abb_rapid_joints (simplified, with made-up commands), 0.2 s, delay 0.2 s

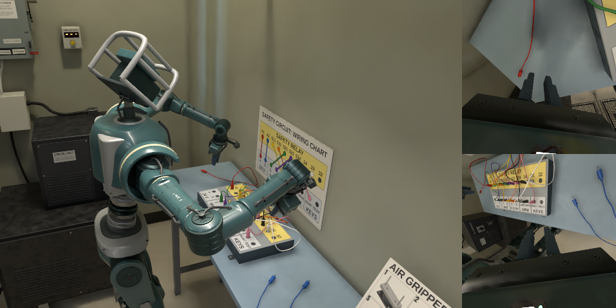R joints 87 84 -76 104 122 -88 11, 387 -339 1146, 1 53 -85, 21 -83 -52, 21. L joints 94 53 -112 94 80 -85 -5, 470 358 977, -5 29 -95, -74 -65 -16, 21. Torso joints 489. Base. Camera -130 -1184 1774, 37 83 -42, 92 -39 3
T_ROB_R: MoveAbsJ [87.0,84.0,-76.1,104.5,122.2,-87.9,10.8], v10, fine, tool0;
T_ROB_R: g_MoveTo 21.4;
T_ROB_L: MoveAbsJ [94.2,53.3,-112.0,94.3,80.1,-84.7,-5.0], v10, fine, tool0;
T_ROB_L: g_MoveTo 21.0;
Set_torso [488.9];
Set_base [0.0,0.0,0.0];

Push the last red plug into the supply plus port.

T_ROB_R: MoveAbsJ [87.0,84.0,-76.2,104.5,122.2,-87.8,10.7], v10, fine, tool0;
T_ROB_L: MoveAbsJ [91.4,46.0,-119.0,79.1,79.0,-89.6,-19.9], v400, fine, tool0;
Set_base [-0.1,-0.1,0.0];
